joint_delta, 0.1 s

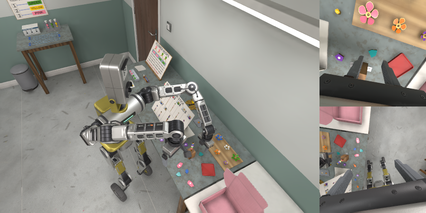R joints 136 -1 -124 49 -36 100 -140, 489 -32 466, 0 0 -100, 0 -100 0, 110. L joints 107 47 -137 84 -72 58 101, 488 332 95, 0 0 -100, 96 -28 0, 48. Torso joints 469. Base. Camera 751 -415 1296, -46 50 -73, 73 68 0

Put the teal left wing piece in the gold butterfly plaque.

R500500500499500500500500 L490502507497494499501500 B500500500
